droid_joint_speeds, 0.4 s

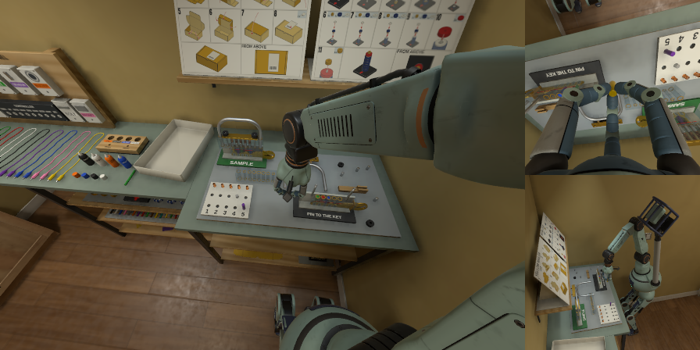R joints -25 4 118 -4 50 -22, 348 163 189, 1 1 -100, 66 75 2, 7, tips 0 -11 146, 11 6 146, -9 5 146. Torso joints 274. Base. Camera 46 217 665, 60 6 -80, 10 -100 0

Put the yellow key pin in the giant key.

[0.72, -0.07, 0.09, 0.13, -0.05, -0.79, 1.00, 0.000, 0.000, 0.000, -0.002, -0.002, 0.000, 0.000, 0.000, 0.000, 0.000, 0.000, 0.000, 0.000]
